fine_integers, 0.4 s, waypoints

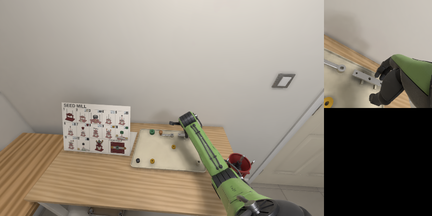R 552 -437 964, -7 -8 -99, 70 -71 1, 43, tips 15 19 124, 24 76 125, 6 77 125, -10 40 66. Base. Camera 127 -40 1581, 71 -36 -61, -46 -89 0
55198,-43699,96365,28621,11682,-1388,4266,1516,1853,12450,2368,7571,12514,647,7668,12524,-1000,4046,6617,0,0,0

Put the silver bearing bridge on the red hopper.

58724,-46925,93696,27131,13870,-2553,3025,1523,2920,12256,2270,6960,12418,644,6919,12330,-1000,4030,6370,2,0,-5
